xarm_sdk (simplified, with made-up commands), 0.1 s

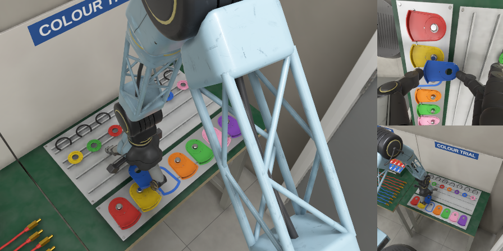R 616 -42 52, 1 0 -100, 99 13 1, 77, tips 0 -52 176, 30 117 164, 0 49 178, -30 113 167. Camera 186 172 951, 44 -38 -81, -58 -81 6
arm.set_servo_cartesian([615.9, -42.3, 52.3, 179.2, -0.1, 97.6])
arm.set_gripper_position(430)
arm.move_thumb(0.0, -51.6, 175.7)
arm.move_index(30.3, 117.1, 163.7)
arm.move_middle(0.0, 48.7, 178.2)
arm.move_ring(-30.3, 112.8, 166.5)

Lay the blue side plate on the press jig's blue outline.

arm.set_servo_cartesian([589.4, -78.6, 47.8, 179.8, 0.0, 97.6])
arm.set_gripper_position(347)
arm.move_thumb(0.0, -47.8, 175.6)
arm.move_index(30.3, 117.9, 163.2)
arm.move_middle(0.0, 42.6, 177.4)
arm.move_ring(-30.3, 114.4, 165.6)
